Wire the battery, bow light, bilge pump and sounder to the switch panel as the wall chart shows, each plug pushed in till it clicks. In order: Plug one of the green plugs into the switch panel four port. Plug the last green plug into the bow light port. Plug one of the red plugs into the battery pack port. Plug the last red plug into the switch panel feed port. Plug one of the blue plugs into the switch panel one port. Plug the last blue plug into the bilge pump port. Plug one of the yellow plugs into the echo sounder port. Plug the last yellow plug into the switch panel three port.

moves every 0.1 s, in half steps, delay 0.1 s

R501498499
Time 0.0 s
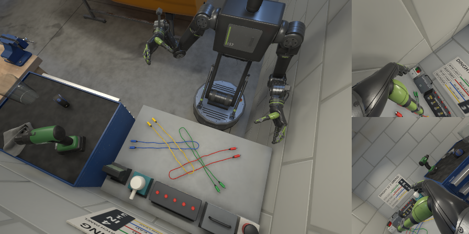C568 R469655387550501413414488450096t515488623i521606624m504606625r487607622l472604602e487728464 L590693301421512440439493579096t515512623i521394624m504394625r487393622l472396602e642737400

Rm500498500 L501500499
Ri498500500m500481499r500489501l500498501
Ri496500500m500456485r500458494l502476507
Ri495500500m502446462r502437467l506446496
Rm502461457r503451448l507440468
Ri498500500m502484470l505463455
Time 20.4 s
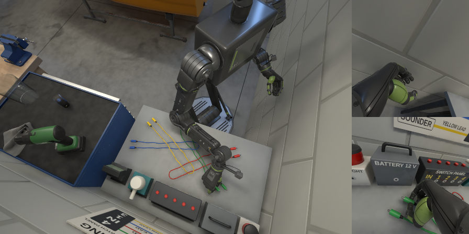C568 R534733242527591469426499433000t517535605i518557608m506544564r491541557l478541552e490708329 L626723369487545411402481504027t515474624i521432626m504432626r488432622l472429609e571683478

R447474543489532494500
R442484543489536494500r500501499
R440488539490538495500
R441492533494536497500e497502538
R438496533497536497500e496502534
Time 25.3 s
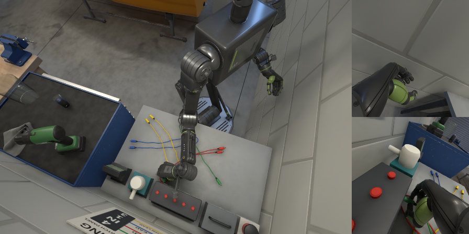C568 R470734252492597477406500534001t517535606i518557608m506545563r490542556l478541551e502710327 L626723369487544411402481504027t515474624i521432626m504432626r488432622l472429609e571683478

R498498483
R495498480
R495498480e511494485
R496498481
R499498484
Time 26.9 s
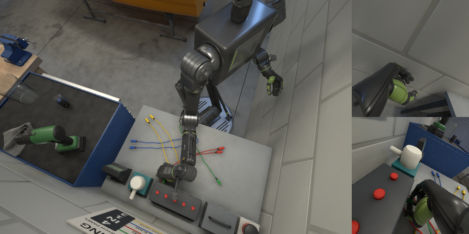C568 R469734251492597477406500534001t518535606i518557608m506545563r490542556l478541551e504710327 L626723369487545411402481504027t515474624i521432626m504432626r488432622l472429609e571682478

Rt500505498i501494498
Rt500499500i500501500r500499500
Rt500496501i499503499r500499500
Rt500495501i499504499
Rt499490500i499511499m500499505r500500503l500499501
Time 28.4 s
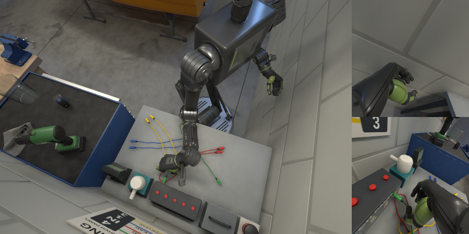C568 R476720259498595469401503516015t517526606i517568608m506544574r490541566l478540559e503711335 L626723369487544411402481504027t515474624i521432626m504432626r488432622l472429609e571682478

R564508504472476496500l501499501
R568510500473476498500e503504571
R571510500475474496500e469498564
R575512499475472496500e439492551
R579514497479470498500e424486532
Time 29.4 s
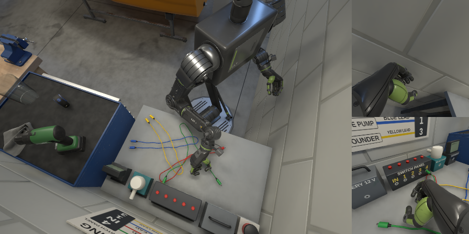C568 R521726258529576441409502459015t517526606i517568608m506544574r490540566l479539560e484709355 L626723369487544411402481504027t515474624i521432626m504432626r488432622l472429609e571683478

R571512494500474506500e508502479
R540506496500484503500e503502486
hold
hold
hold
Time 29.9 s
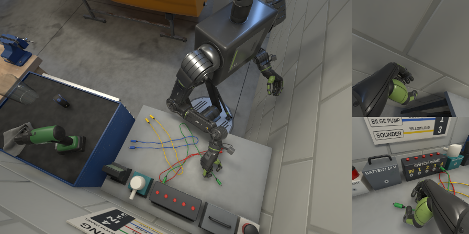C568 R533728258536576446417500445015t517526606i517568608m506544574r490540566l479539560e485709350 L626723369487544411402481504027t515474624i521432626m504432626r488432622l472429609e571683478

R501500499
hold
R506504495504500502500t500501500i500498499
R511510485511500506500t501506499i501494498m500500498r500500498l500501498
R517520474518498513500t500502499i500498499m500499500r499500500l500501500
R523528466525498518500t501507498i501494498m500500498r500500498l500500498
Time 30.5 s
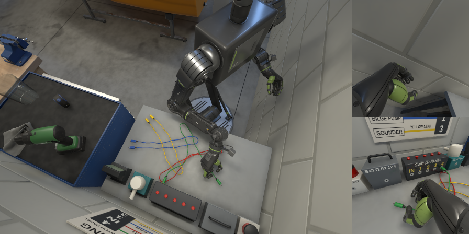C568 R534730257534579449417500445012t517528606i518566607m506544574r490540566l479539559e487710348 L626723369487544411402481504027t515474624i521432626m504432626r488432622l472429609e571683478

R524532464526498517500t500499500i500499500m500500501r500500501l500500501
R522536468522498515500t500504499i500495499m500500498r500500498l500500499
R515538478515500511500t499497502i499503502m500500502r500500501l500500501
R508534488t500497502r500500501
R504524496e500498494
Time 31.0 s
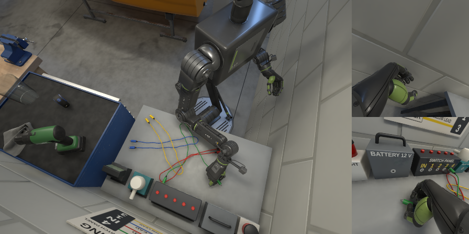C568 R539740249523592467417500444006t517532605i518562606m506543572r490540564l479539558e498711334 L626723369487545411402481504027t515474624i521432626m504432626r488432622l472429609e571683478

hold
R500504500i500501500
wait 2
R500504500t500504501i501496501
hold
Ri500495500
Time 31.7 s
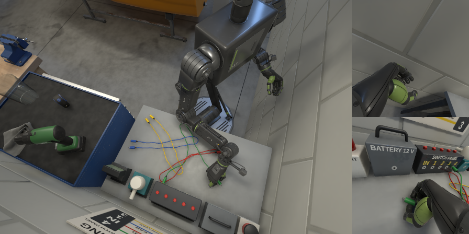C568 R540743248523592467417500444009t518530606i518565608m506543574r490540566l479539559e498711334 L626723369487544411402481504027t515474624i521432626m504432626r488432622l472429609e571682478

Rt499503500i500495500
R500502500i500495500
Rt499499500i500499500
Rt500505497i501494496m500500498r500500499l500500499
Rt502513493i503487492m500500497r500500497l501500497
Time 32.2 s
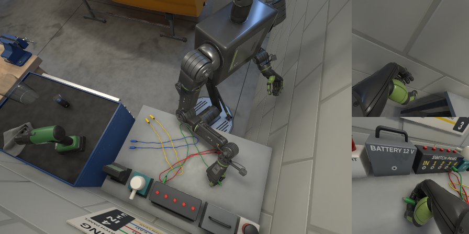C568 R539742248523592467417500444003t518533607i518559608m506543574r490540566l479539559e498711334 L626723369487544411402481504027t515474624i521432626m504432626r488432622l472429609e571682478

Rt502518490i504483489m500500497
Rt501513493i501488492m500500497r500500497l501501497
Rt500508496i499492496m500500497r500500497
Rt501505497i499494497m500500497l500500498
Rt502508496i498493496m500500497r500500497l500500498
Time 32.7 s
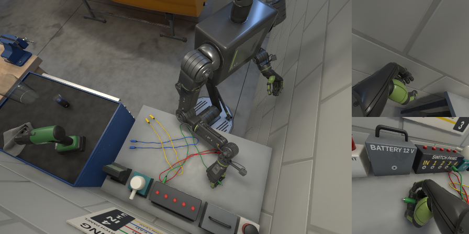C568 R540743248523592467417500444001t518534605i522557607m506543570r490540562l479540555e498711334 L626723369487544411402481504027t515474624i521432626m504432626r488432622l472429609e571682478

Rt501506497i500493496m500500497l500500498
Ri501494497m500500497r500501497l500501498
R501498499m500500497l500501498
R501480499r500501498
R501456499
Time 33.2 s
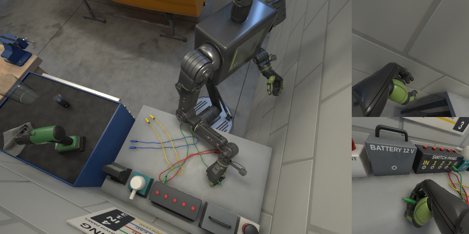C568 R539743248522592467417500444001t518534605i519558607m506543565r490541558l479541552e498711334 L626723369487544411402481504027t515474624i521432626m504432626r488432622l472429609e571682478

R509444495499506490500t501505497m500501499r499501499l500501499
R522446488496514481500
R530460486495520474500e536502486
R535476484495522472500m500501499r500501499e524498478
R536486483497524473500e524496478
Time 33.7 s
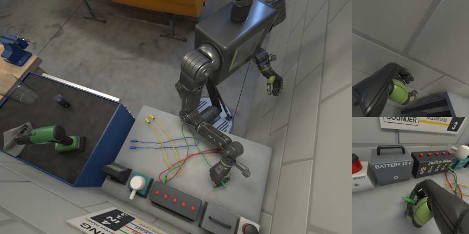C568 R544730246531587463413510451002t519534605i519558607m506544563r490542556l478542551e503711331 L626723369487544411402481504027t515474624i521432626m504432626r488432622l472429609e571683478

R536488480497526473500e524492475
R539492480497526473500e525492477
R538494479500526473500e524492473
R539496477501526475500e523488466
R541498476502528476500e530486467
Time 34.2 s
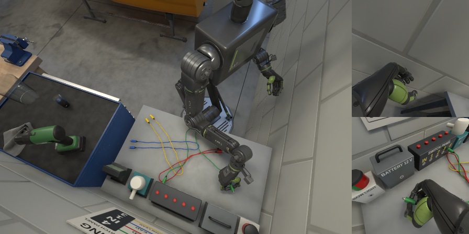C568 R554727241542577452410533473002t519534605i519558607m506545562r490543556l478542551e510709324 L626723369487544411402481504027t515474624i521432626m504432626r488432622l472429609e571682478

R541502476505528476500e548488478
R542504475507528478500e559488484
R544506473509530478500e563484483
R545510472509530478500t500508497i501491496
R544514471512530481500
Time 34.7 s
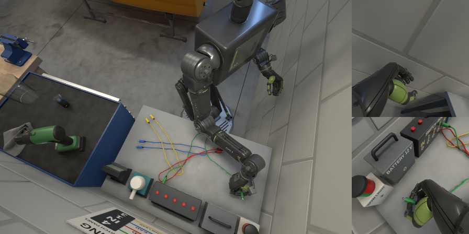C568 R566728233544570443415553500002t519534605i519558607m506545562r490543556l478542551e523705317 L626723369487544411402481504027t515474624i521432626m504432626r488432622l472429609e571683478

R542516469513528482500t500509496i501490495
R536512475513524485500t501511495i502488494
R526510481510518488500t502514493i503486492
R515504489506510495500
Rt501509496i501490495r500501499
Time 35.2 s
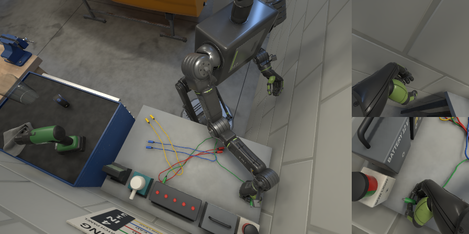C568 R576732225541569441428564526002t517534606i519557608m506545562r490543556l478542551e538697310 L626723369487545411402481504027t515474624i521432626m504432626r488432622l472429609e571683478

R499498501r500501500
hold
hold
hold
hold
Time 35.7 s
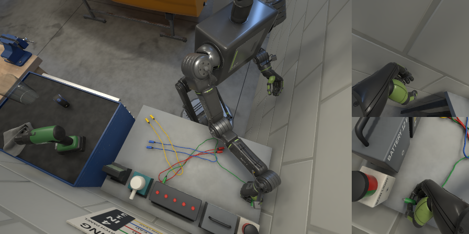C568 R577732225540570441429564527002t517534606i518557608m506545562r490543556l478542551e539696310 L626723369487544411402481504027t515474624i521432626m504432626r488432622l472429609e571683478

R496498501
hold
hold
hold
hold
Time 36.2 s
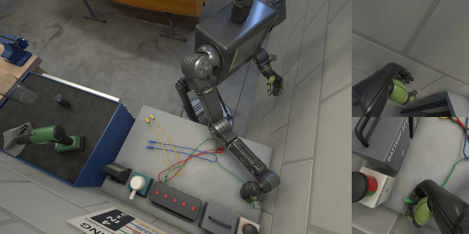C568 R577732225540570441429564527002t517534606i518557608m506545562r490543556l478542551e538696310 L626723369487545411402481504027t515474624i521432626m504432626r488432622l472429609e571683478

hold
hold
hold
hold
hold
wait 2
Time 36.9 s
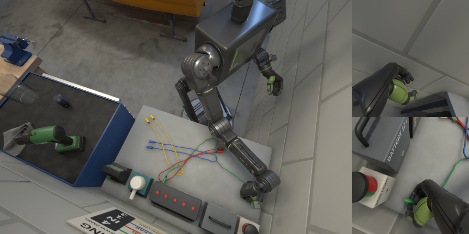C568 R577732225540570441429564527002t517534606i518557608m506545562r490543556l478542551e538696310 L626723369487545411402481504027t515474624i521432626m504432626r488432622l472429609e571683478

hold
hold
hold
R493502487501504499500
R487504474504508496500
R483504464504510496500
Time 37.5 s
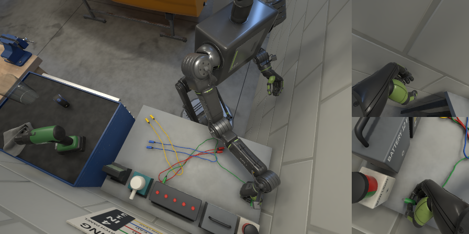C568 R576733224540570441429564529002t517534606i518557608m506545562r490543556l478542551e539696309 L626723369487544411402481504027t515474624i521432626m504432626r488432622l472429609e571683478

R480506461506510497500
R483502467504508499500
R488498475
R494498484
R495498488
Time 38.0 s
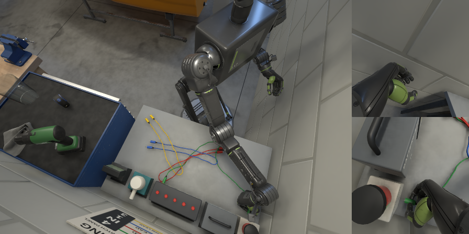C568 R572734215537572441433565536002t517534606i518557608m506545562r490543556l478542551e539689301 L626723369487545411402481504027t515474624i521432626m504432626r488432622l472429609e571683478

R496494493
R496494496
R496496496
R496498493t502511495i502489495
Rt502513493i502488493
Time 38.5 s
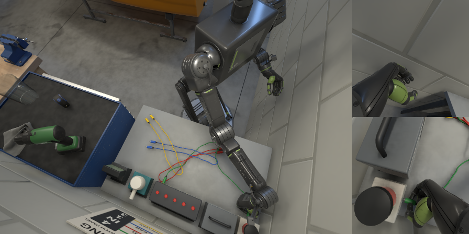C568 R571734213537571441433565536002t517534606i518557608m506545562r490543556l478542551e539688300 L626723369487544411402481504027t515474624i521432626m504432626r488432622l472429609e571683478

Rt503515492i503486491
Rt502516491i501484490
R499494496t503518490i499482488
Rt505520488i503481487
hold
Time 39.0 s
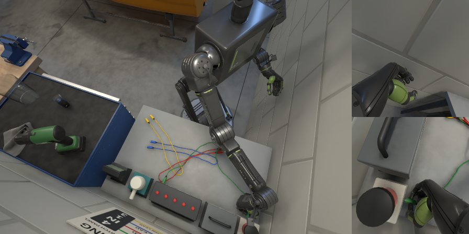C568 R571734212537571441433565536001t515535606i519557608m506545562r490543556l478542551e539687299 L626723369487544411402481504027t515474624i521432626m504432626r488432622l472429609e571683478

Ri504481487
Rt504520488
R497498497
R498498491
R496496484
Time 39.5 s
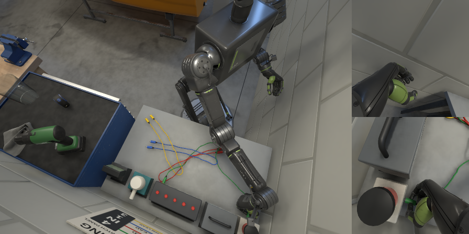C568 R571734212537572441433565536001t516535606i519557608m506545562r490543556l478542551e539687299 L626723369487544411402481504027t515474624i521432626m504432626r488432622l472429609e571683478

R495494480
R492494480
R492494480
hold
hold
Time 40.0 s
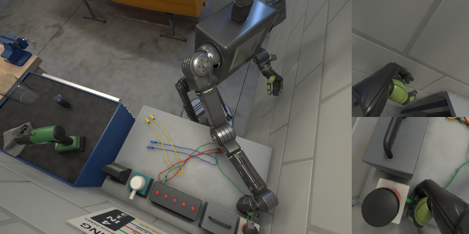C568 R570734210537572441433564536001t515535605i518557608m506545562r490543556l478542551e539685297 L626723369487544411402481504027t515474624i521432626m504432626r488432622l472429609e571683478

R498496489
R499496493
R501496501
R503498506
R504500510
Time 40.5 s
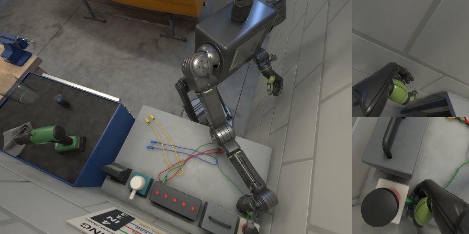C568 R570734210537571440433565536001t515535606i519557608m506545562r490543556l478542551e539686298 L626723369487545411402481504027t515474624i521432626m504432626r488432622l472429609e571683478

Rt504517490i503483489
Rt503512494i503487493r500500499
R503498506t503514492i503486491
Rt503517490i504484490
Rt503519489i504483489
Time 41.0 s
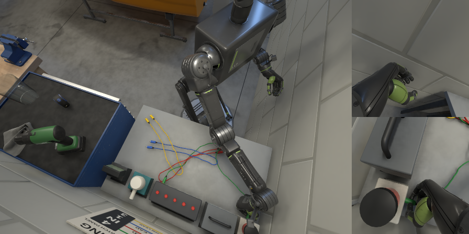C568 R570734211537571441433565536002t517535606i518557608m506545562r490543555l478542551e539687298 L626723369487545411402481504027t515474624i521432626m504432626r488432622l472429609e571683478

hold
Rt501509495i502491495
Rt500499500i500499500
Rt500497500i500502500
Rt500495501i499504499
Rt499491501i498511499m500499503r500498502l500499502
Rt500492501i498512499m500498507r500498506l500499503
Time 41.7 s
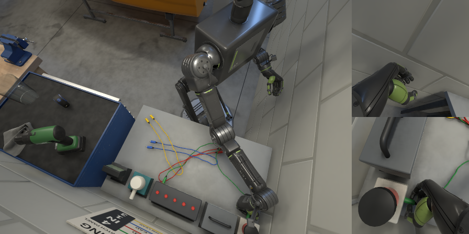C568 R571734211537572441433565536008t517530607i518560608m506545562r490543555l478542551e539687299 L626723369487545411402481504027t515474624i521432626m504432626r488432622l472429609e571683478

Rt500497499i499506500m500499508r500499505l501498506
Rt501501499m500499507r500499503l500499504
R493486507m500500505r500499505l500500502
R484470518499498499500i500499500r500499505l500500502
R480456532499488499500e472532523
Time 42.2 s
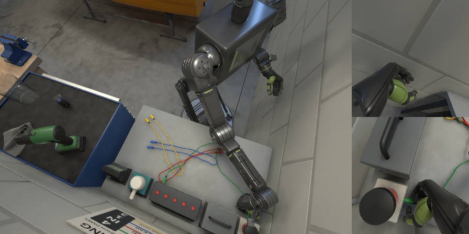C568 R570732212537571441433565536015t517526607i517569608m506543573r490540563l478540556e539688299 L626723369487545411402481504027t515474624i521432626m504432626r488432622l472429609e571683478

R481448545499476501500e465538527
R478454547494468503500m500500501l501500501
R473472541490464501500
R465486535487464501500l500500501e432538530
R459496530486466502500l500499501e421534527
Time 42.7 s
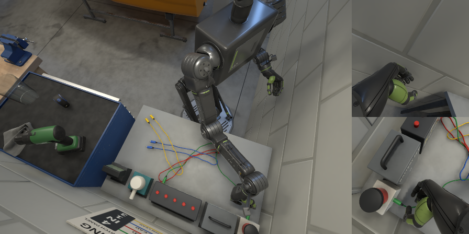C568 R564721224551568448426566513015t517526607i517568608m506543574r490540566l479540558e529698307 L626723369487544411402481504027t515474624i521432626m504432626r488432622l472429609e571683478

R456500527486466502500
R458500525486466502500
R458500525484464501500
R456502527484464501500
R456502527484466501500
